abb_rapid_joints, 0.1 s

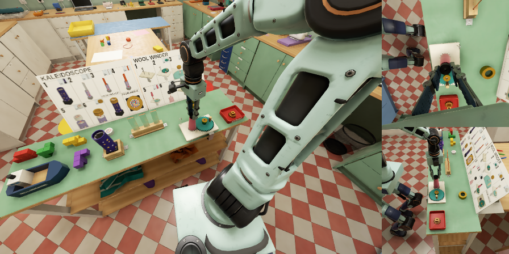R joints 59 15 71 119 -17 57 -93, 406 25 900, 0 0 -100, 92 39 0, 28. Torso joints 225. Camera -8 120 1353, 59 -12 -80, -20 -98 0
MoveAbsJ [59.1,15.2,70.6,119.3,-17.3,56.7,-92.7], vmax, fine, tool0;
g_MoveTo 28.4;
Set_torso [225.0];

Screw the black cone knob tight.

MoveAbsJ [53.4,11.9,63.0,119.6,-13.2,55.4,-68.1], vmax, fine, tool0;
g_MoveTo 22.5;
